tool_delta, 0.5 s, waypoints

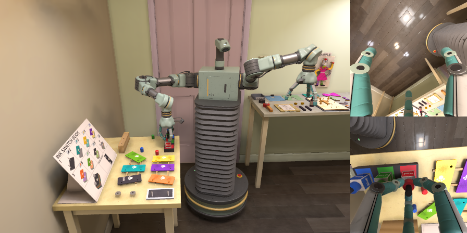R -70 695 1287, 0 100 1, -56 0 -83, 23, tips 0 -19 147, 17 10 147, -17 10 147. L 675 441 1217, 0 100 0, -97 0 25, 142, tips 0 82 147, 71 -41 147, -71 -41 147. Base. Camera 777, -1 39 92, 100 4 0

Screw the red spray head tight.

R500500504500500583481t500520489i475485483m525485484 L500500500500500500500 B500500500
